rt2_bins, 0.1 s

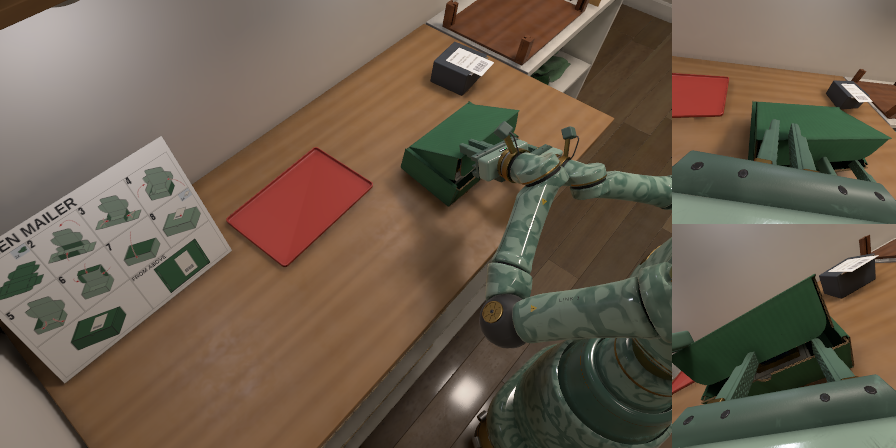R 535 -33 93, 97 11 -22, 5 -97 -25, 75. L 552 90 167, 89 -14 -43, -15 -99 1, 15. Base. Camera 116 828 989, 45 -37 -81, -63 -77 0

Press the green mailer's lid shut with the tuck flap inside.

0 128 128 128 128 128 128 80 128 128 128 128 128 128 220 128 128 128
